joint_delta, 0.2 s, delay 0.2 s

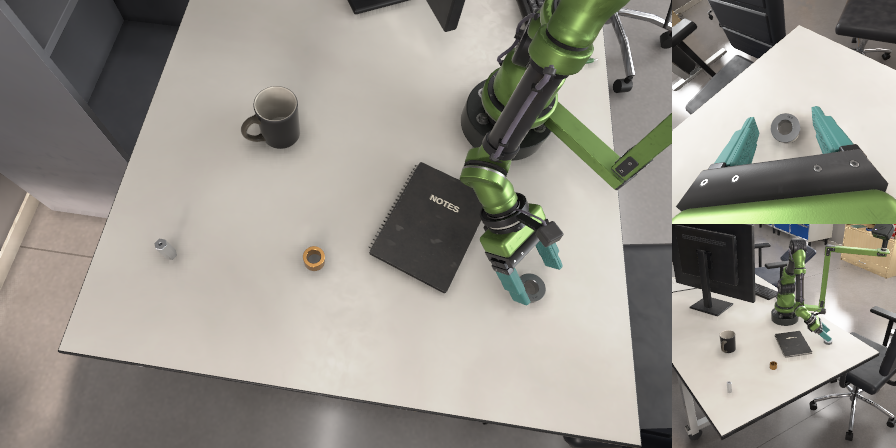R joints -28 22 -4 143 79 54 7, 208 263 55, -9 74 -67, 99 12 0, 75. Camera 590 237 777, -23 -31 -92, -81 59 0

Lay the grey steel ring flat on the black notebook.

R493569514494579500414483
